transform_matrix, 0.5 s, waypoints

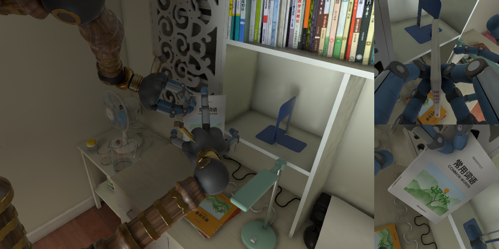R 632 -175 445, 68 69 -25, 71 -70 1, 170, tips 0 -95 179, 144 0 160, 1 95 179, -145 0 158. L 657 -88 503, 60 -70 -39, -17 -59 79, 13, tips 0 17 177, 16 -4 177, 3 -16 177, -14 4 176. Camera 99 -636 931, 59 60 -54, 71 -71 0
right matrix: 0.166 0.713 0.681 0.632 0.181 -0.701 0.690 -0.175 0.969 0.008 -0.245 0.445; gripper: 0.170; thumb: 0.000 -0.095 0.179; index: 0.144 0.000 0.160; middle: 0.001 0.095 0.179; ring: -0.145 0.000 0.158
left matrix: 0.782 -0.167 0.601 0.657 0.409 -0.591 -0.695 -0.088 0.471 0.789 -0.394 0.503; gripper: 0.013; thumb: 0.000 0.017 0.177; index: 0.016 -0.004 0.177; middle: 0.003 -0.016 0.177; ring: -0.014 0.004 0.176

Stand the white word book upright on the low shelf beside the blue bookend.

right matrix: 0.167 0.718 0.676 0.564 0.185 -0.696 0.694 -0.203 0.968 0.009 -0.249 0.403; gripper: 0.171; thumb: 0.000 -0.096 0.179; index: 0.147 0.000 0.156
left matrix: 0.591 -0.189 0.784 0.742 0.495 -0.683 -0.537 -0.116 0.637 0.705 -0.310 0.513; gripper: 0.000; thumb: 0.002 -0.004 0.163; index: -0.013 0.015 0.156; middle: -0.007 0.011 0.158; ring: 0.009 -0.015 0.160
